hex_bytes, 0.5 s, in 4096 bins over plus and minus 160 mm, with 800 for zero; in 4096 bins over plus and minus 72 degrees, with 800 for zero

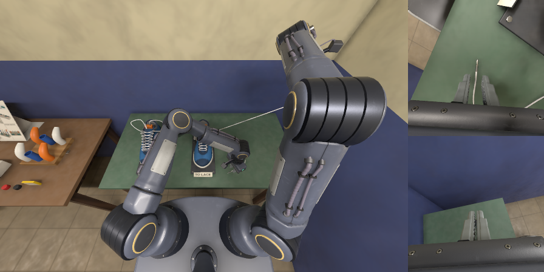R 395 326 432, 63 77 -9, -14 0 -99, 3. L 170 758 313, 0 100 0, -45 0 89, 20. Base. Head 0 54. Camera 802, 0 81 59, 100 0 0

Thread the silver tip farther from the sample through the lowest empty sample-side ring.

800800800800800800FFE7FD807986800800800D1B800800800800800
